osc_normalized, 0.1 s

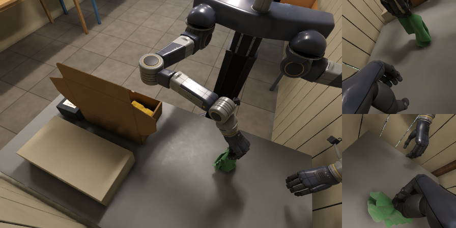R 442 96 939, -1 -7 -100, 16 98 -7, 0, tips 14 44 124, 21 50 126, 2 49 126, -13 47 122, -27 49 109. L 452 364 903, 0 0 -100, -53 85 0, 40, tips 15 -19 124, 21 -74 126, 4 -74 126, -12 -75 122, -27 -77 109. Base. Camera 858 -24 1642, -55 -21 -81, -40 92 4

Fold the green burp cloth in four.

[-0.001, -0.010, -0.045, -0.019, 0.002, 0.012, 1.00, 0.000, 0.000, 0.000, 0.000, 0.000, 0.000, 0.000, 0.000, 0.000, 0.000, 0.000, 0.000, 0.000, 0.000, 0.000, 0.000, 0.000, 0.000, 0.000, 0.000, 0.000, 0.17, 0.000, 0.000, 0.000, 0.000, 0.000, 0.000, 0.000, 0.000, 0.000, 0.000, 0.000, 0.000, 0.000, 0.000, 0.000, 0.000, 0.000, 0.000]
